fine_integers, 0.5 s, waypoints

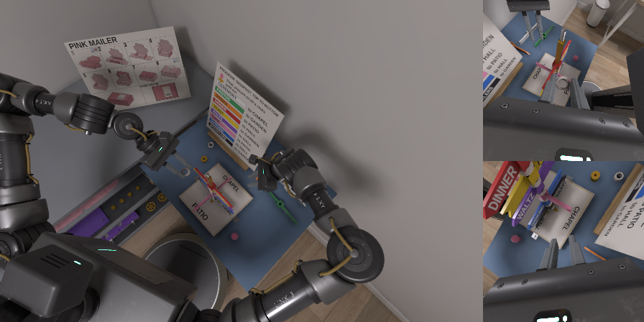R 517 -191 154, -18 47 -87, 93 36 0, 22. L 423 7 278, -7 -70 -71, -100 10 1, 26. Base. Camera 263 -248 961, 36 14 -92, 41 -91 2
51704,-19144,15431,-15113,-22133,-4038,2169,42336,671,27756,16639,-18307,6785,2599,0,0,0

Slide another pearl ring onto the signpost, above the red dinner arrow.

51669,-19184,15413,-15097,-22130,-4036,2169,42520,-3873,33600,18140,-17157,7466,150,1,0,-3
